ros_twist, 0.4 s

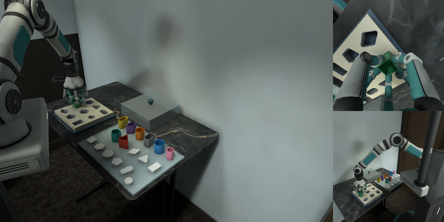R 283 576 820, -1 0 -100, 95 31 -1, 37, tips 0 -27 147, 25 -8 147, 15 21 146, -16 22 147, -24 -8 146. Base. Camera 255 -662 1455, 37 77 -51, 91 -41 4

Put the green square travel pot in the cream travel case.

twist: {linear: {x: 0.001, y: -0.001, z: -0.021}, angular: {x: 0.00, y: 0.00, z: 0.00}}
gripper: {position: 0.023}
thumb: {thumb_x: 0.000, thumb_y: 0.000, thumb_z: 0.000}
index: {index_x: 0.000, index_y: 0.000, index_z: 0.000}
middle: {middle_x: 0.000, middle_y: 0.000, middle_z: 0.000}
ring: {ring_x: 0.000, ring_y: 0.000, ring_z: 0.000}
little: {little_x: 0.000, little_y: 0.000, little_z: 0.000}
cmd_vel: {linear: {x: 0.000, y: 0.000}, angular: {z: 0.000}}
